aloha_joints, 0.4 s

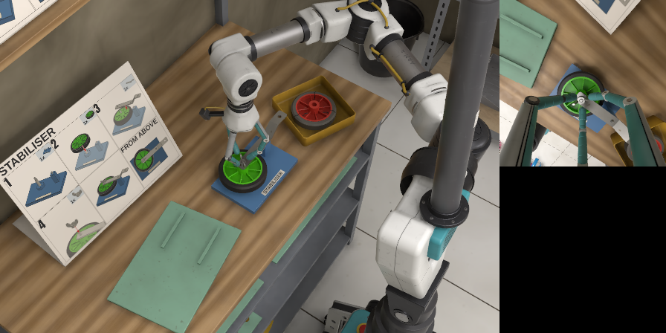R joints 103 36 -90 99 -85 93 -31, 522 -71 898, 0 0 -100, 9 -100 0, 26, tips 0 -20 198, 17 10 198, -16 9 198. Torso joints 251. Camera -55 761 2287, 32 -48 -82, -83 -55 0
[1.799, 0.620, -1.563, 1.725, -1.491, 1.625, -0.549, 0.15, 0.000, -0.020, 0.198, 0.017, 0.010, 0.198, -0.016, 0.009, 0.198, 0.251]

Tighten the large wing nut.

[1.785, 0.603, -1.567, 1.734, -1.503, 1.612, -0.537, 0.18, 0.000, -0.022, 0.199, 0.020, 0.011, 0.199, -0.020, 0.011, 0.199, 0.251]
